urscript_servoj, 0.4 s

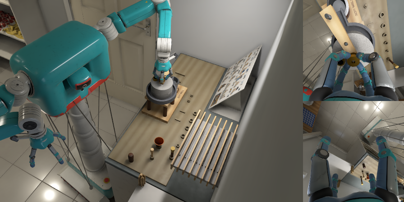R joints 66 91 -38 124 -67 104 144, 328 -360 372, 0 0 -100, 0 100 0, 126, tips 0 -73 123, 72 0 123, 0 72 123, -72 0 123. L joints 98 83 -95 123 -77 75 87, 378 315 270, 1 0 -100, 85 52 1, 24, tips 0 18 123, 18 0 123, 0 -19 123, -19 0 123. Torso joints 590. Base. Camera 952 -543 1279, -39 52 -76, 79 61 1
servoj([1.1438, 1.5942, -0.6552, 2.1640, -1.1727, 1.8128, 2.5063]) # right
rq_move(0) # right
set_thumb([0.000, -0.073, 0.123]) # right
set_index([0.072, 0.000, 0.123]) # right
set_middle([0.000, 0.072, 0.123]) # right
set_ring([-0.072, 0.000, 0.123]) # right
servoj([1.7173, 1.4479, -1.6664, 2.1436, -1.3405, 1.3138, 1.5250]) # left
rq_move(206) # left
set_thumb([0.000, 0.018, 0.123]) # left
set_index([0.018, 0.000, 0.123]) # left
set_middle([0.000, -0.019, 0.123]) # left
set_ring([-0.019, 0.000, 0.123]) # left
set_torso([0.590])
set_base([0.000, 0.000, 0.0000])

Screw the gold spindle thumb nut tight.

servoj([1.1414, 1.5966, -0.6550, 2.1655, -1.1729, 1.8105, 2.5048]) # right
servoj([1.6822, 1.4428, -1.6243, 2.1429, -1.3480, 1.3347, 0.6107]) # left
rq_move(237) # left
set_thumb([0.000, 0.005, 0.117]) # left
set_index([-0.001, 0.000, 0.113]) # left
set_middle([0.000, -0.002, 0.114]) # left
set_ring([-0.001, 0.000, 0.114]) # left
set_base([0.000, 0.000, 0.0002])
